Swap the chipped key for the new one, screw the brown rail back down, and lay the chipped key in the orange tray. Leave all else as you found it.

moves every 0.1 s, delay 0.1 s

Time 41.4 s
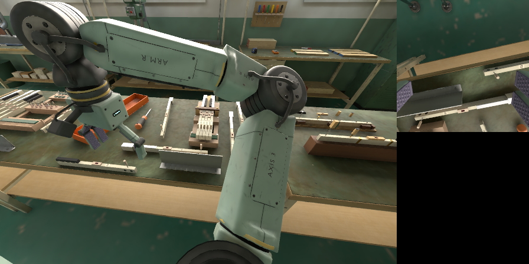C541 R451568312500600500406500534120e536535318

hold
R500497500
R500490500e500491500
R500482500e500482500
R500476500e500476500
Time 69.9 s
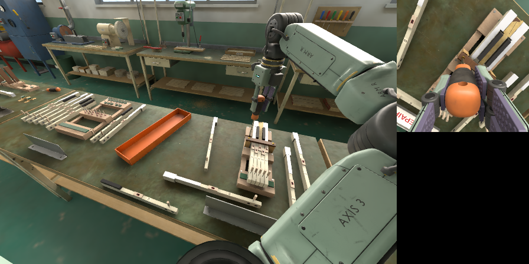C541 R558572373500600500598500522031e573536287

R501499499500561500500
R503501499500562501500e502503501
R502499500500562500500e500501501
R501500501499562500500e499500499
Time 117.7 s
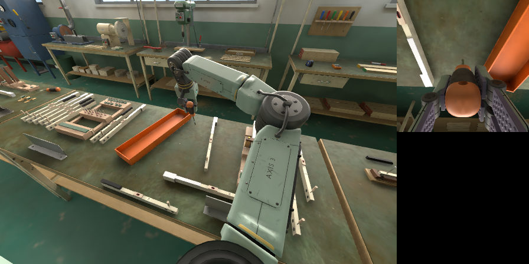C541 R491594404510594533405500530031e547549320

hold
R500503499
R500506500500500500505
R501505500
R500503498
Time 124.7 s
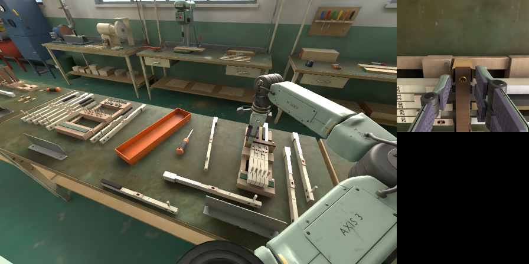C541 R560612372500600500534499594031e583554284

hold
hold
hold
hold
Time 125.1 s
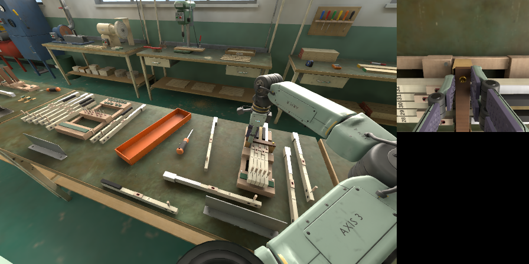C541 R560612371500600500534499594020e583554284

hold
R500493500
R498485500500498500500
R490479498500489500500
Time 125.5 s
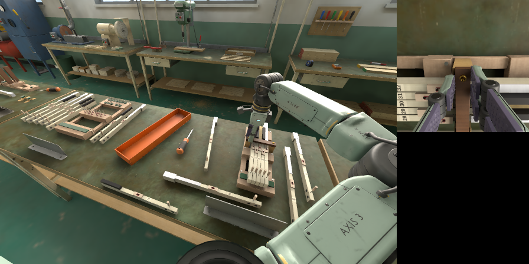C541 R560610371500600501533499594020e583554284

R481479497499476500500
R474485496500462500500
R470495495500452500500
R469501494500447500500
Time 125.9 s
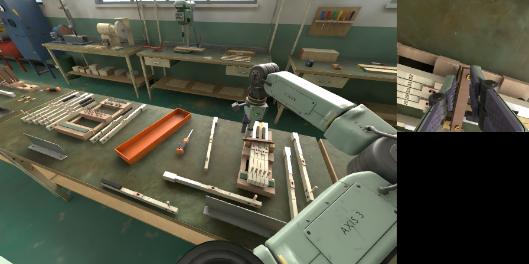C541 R551603370500600501493499600015e582551285

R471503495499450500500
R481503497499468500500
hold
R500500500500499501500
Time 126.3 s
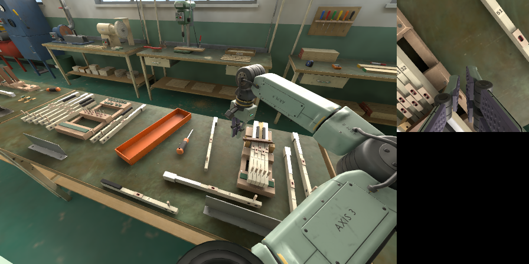C541 R542604369501600500441500581008e581554288

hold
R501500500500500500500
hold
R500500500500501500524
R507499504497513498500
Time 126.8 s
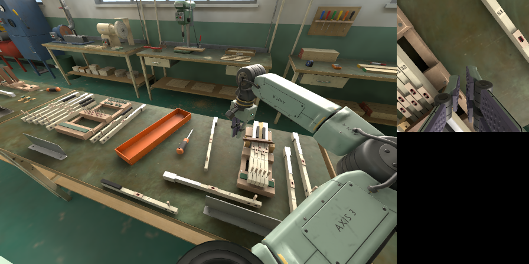C541 R542604369500600500441500580008e581555288

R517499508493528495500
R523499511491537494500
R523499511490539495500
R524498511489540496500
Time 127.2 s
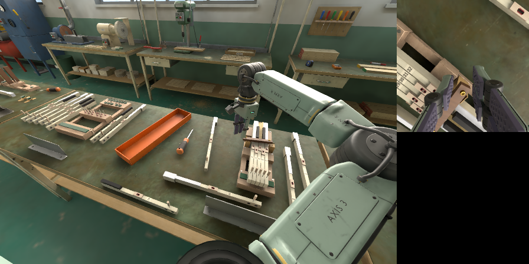C541 R548604371504600491470509595030e577552293

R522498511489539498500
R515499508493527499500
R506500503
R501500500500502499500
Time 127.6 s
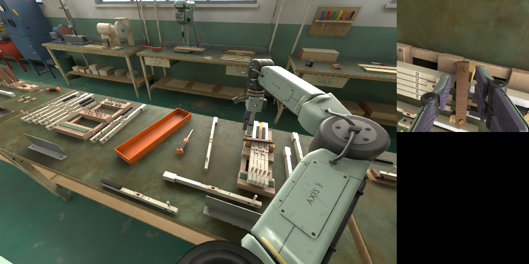C541 R556603375498597476521524595032e571552301

hold
hold
R500512496502499500500
R499523493503498499500
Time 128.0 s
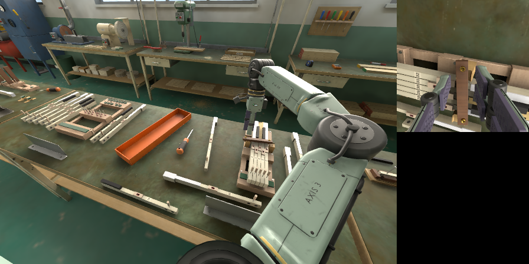C541 R557603375498597476523524594032e571552301

R499523493
R499514496501499500500
R500507498
hold
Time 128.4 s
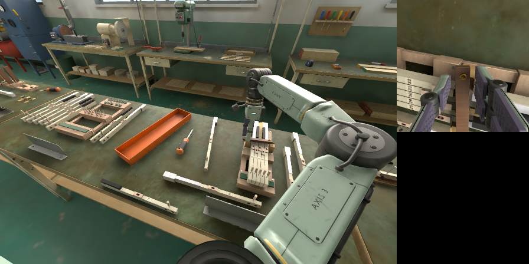C541 R556611373500598479521521596032e575555298

hold
R501501500500500500477
hold
hold
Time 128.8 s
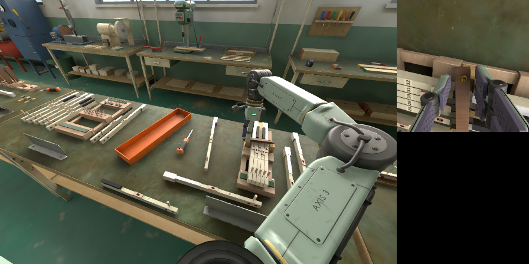C541 R556611373499598479521520596032e575555297

hold
hold
hold
hold
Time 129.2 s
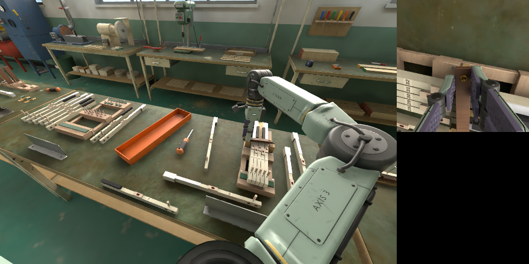C541 R556611373500598480521520596020e575555297

hold
R500496500
R500490499
R499485499505500500500
R499483499510500500500
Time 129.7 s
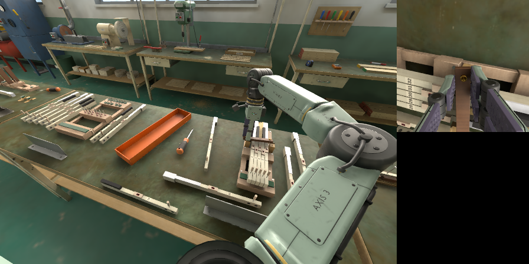C541 R556610373499598479521520596020e575554297

R499482498514500500500
R499483498514500500500
R499490498510500500500
hold
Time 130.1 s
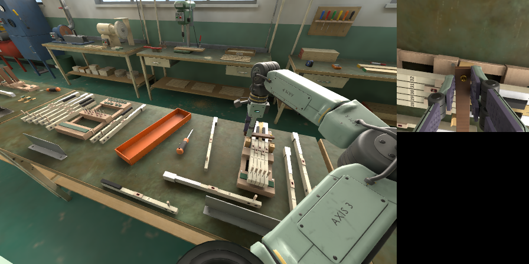C541 R556603372500600496521504598020e580550288

R500500500
hold
R499500500500499500500
R493500499500486500500
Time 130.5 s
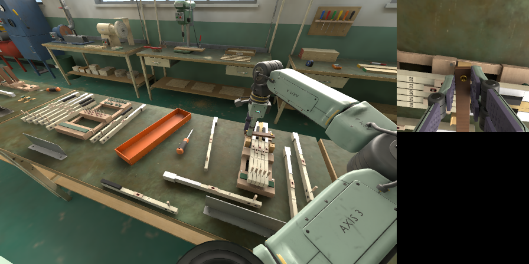C541 R556602372500600500521500598020e581550285

R485500497500471500500
R481500496500463500500
R480500496500461500500
R480500496499461500500
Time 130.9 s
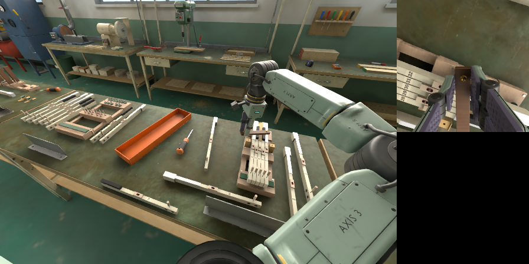C541 R551602371500600500487500599020e581551286

R481500496500461500500
R482502496500462500500
R483503496500461500500
R485506496500464500500
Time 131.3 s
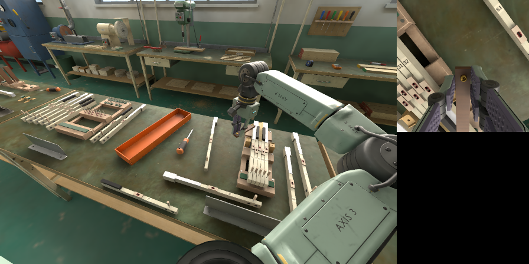C541 R543602369500600500435500576020e581554288

R486511497500467500500
R489521498500478500500
R492532499500489500500
R496541499500494500500
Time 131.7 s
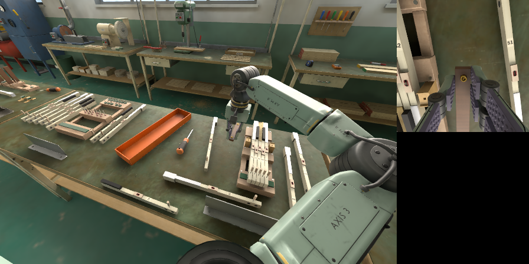C541 R537607368500600500409500541020e581558290

R499542499500496501500
R500535499
R500522500500499500500
R500514500
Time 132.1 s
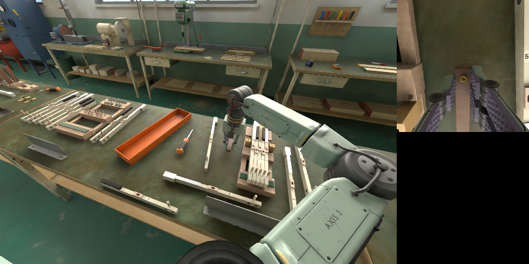C541 R536623368500600500406500535020e583567290

R500510500
R500506500
hold
hold
